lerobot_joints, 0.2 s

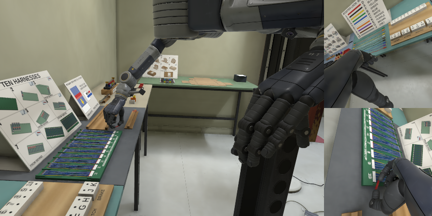R joints 74 79 -135 75 -29 25 90, 427 -374 19, 0 0 -100, 73 68 0, 12, tips 17 27 107, 18 64 107, 7 43 73, -10 40 64, -21 40 58. L joints -5 85 90 131 -55 -113 -118, 302 380 274, 0 0 -100, -100 0 0, 96, tips 15 12 123, 21 -106 124, 4 -106 125, -13 -107 122, -28 -104 102. Torso joints 652. Base. Camera 559 603 411, -33 -90 -28, -94 33 4
{"right_j1.pos": 74.3, "right_j2.pos": 79.0, "right_j3.pos": -135.4, "right_j4.pos": 75.0, "right_j5.pos": -29.4, "right_j6.pos": 24.5, "right_j7.pos": 90.1, "right_grip.pos": 12, "right_thumb_x.pos": 17.3, "right_thumb_y.pos": 26.7, "right_thumb_z.pos": 106.6, "right_index_x.pos": 17.7, "right_index_y.pos": 63.9, "right_index_z.pos": 107.4, "right_middle_x.pos": 6.5, "right_middle_y.pos": 43.2, "right_middle_z.pos": 72.7, "right_ring_x.pos": -9.8, "right_ring_y.pos": 39.9, "right_ring_z.pos": 64.3, "right_little_x.pos": -20.9, "right_little_y.pos": 39.6, "right_little_z.pos": 58.1, "left_j1.pos": -5.2, "left_j2.pos": 85.4, "left_j3.pos": 89.5, "left_j4.pos": 130.7, "left_j5.pos": -54.5, "left_j6.pos": -113.2, "left_j7.pos": -117.7, "left_grip.pos": 100, "left_thumb_x.pos": 15.0, "left_thumb_y.pos": 12.0, "left_thumb_z.pos": 123.1, "left_index_x.pos": 21.1, "left_index_y.pos": -105.7, "left_index_z.pos": 124.2, "left_middle_x.pos": 4.0, "left_middle_y.pos": -106.2, "left_middle_z.pos": 125.3, "left_ring_x.pos": -12.5, "left_ring_y.pos": -106.9, "left_ring_z.pos": 121.5, "left_little_x.pos": -28.1, "left_little_y.pos": -104.4, "left_little_z.pos": 102.2, "t1.pos": 652.0, "forward.pos": 0.0, "left.pos": 0.0, "turn_left.pos": 0.0}

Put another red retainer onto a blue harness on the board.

{"right_j1.pos": 68.3, "right_j2.pos": 78.2, "right_j3.pos": -133.8, "right_j4.pos": 72.0, "right_j5.pos": -30.3, "right_j6.pos": 29.2, "right_j7.pos": 87.7, "right_grip.pos": 12, "right_thumb_x.pos": 17.2, "right_thumb_y.pos": 27.6, "right_thumb_z.pos": 106.4, "right_index_x.pos": 17.6, "right_index_y.pos": 64.0, "right_index_z.pos": 106.9, "right_middle_x.pos": 6.5, "right_middle_y.pos": 43.3, "right_middle_z.pos": 72.7, "right_ring_x.pos": -9.9, "right_ring_y.pos": 40.0, "right_ring_z.pos": 64.3, "right_little_x.pos": -20.6, "right_little_y.pos": 39.6, "right_little_z.pos": 57.9, "left_j1.pos": -5.2, "left_j2.pos": 85.4, "left_j3.pos": 89.5, "left_j4.pos": 130.7, "left_j5.pos": -54.5, "left_j6.pos": -113.2, "left_j7.pos": -117.7, "left_grip.pos": 100, "left_thumb_x.pos": 15.0, "left_thumb_y.pos": 12.0, "left_thumb_z.pos": 123.1, "left_index_x.pos": 21.1, "left_index_y.pos": -105.7, "left_index_z.pos": 124.2, "left_middle_x.pos": 4.0, "left_middle_y.pos": -106.2, "left_middle_z.pos": 125.3, "left_ring_x.pos": -12.5, "left_ring_y.pos": -106.9, "left_ring_z.pos": 121.5, "left_little_x.pos": -28.1, "left_little_y.pos": -104.4, "left_little_z.pos": 102.2, "t1.pos": 652.0, "forward.pos": 0.0, "left.pos": 0.0, "turn_left.pos": 0.0}
